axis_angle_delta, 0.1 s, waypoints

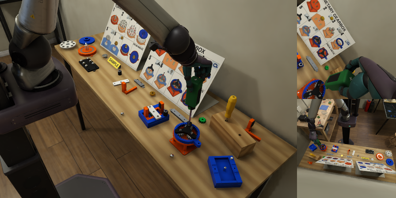R 496 -281 280, 8 -18 -98, 95 30 2, 36, tips 15 19 124, 24 70 125, 6 70 125, -10 43 56, -22 42 51. Base. Camera -17 -722 762, 44 62 -64, 82 -58 0

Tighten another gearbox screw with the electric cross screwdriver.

position: 0.0 0.0 -0.6; rotation: 0.71 0.70 0.07 0.8; gripper: 2.1; thumb: 0.5 3.2 -0.9; index: -0.1 -1.6 -0.4; middle: -0.1 -1.4 -0.5; ring: 0.0 -0.1 0.0; little: 0.1 -0.2 0.2
base: 0.0 -0.1 0.0
